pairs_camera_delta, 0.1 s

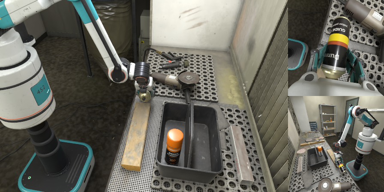R 11 -20 1183, 8 35 93, 99 8 -12, 66. Camera 866, 0 -75 -66

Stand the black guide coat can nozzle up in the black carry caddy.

position x=+0 y=-25 z=-22 rotation rx=-2.0 ry=-0.4 rz=-5.6 grip=-9
